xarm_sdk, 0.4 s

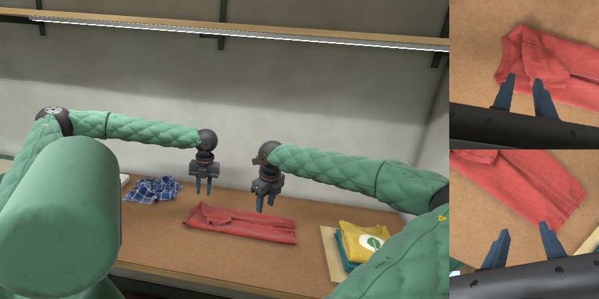R 766 -31 151, 19 8 -98, 93 -34 15, 45. L 769 225 118, 2 0 -100, 41 -91 1, 28. Base. Camera -99 -339 680, 82 46 -35, 51 -86 7
right.set_servo_cartesian([766.2, -31.2, 151.0, 171.0, -7.7, 71.0])
right.set_gripper_position(350)
left.set_servo_cartesian([769.3, 225.3, 118.3, 179.7, -0.9, 24.0])
left.set_gripper_position(219)
base.move(0.0, 0.0, 0.0)

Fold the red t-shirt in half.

right.set_servo_cartesian([765.8, -30.2, 150.7, 171.1, -7.7, 70.7])
left.set_servo_cartesian([771.9, 230.0, 122.1, 179.8, -0.1, 24.0])
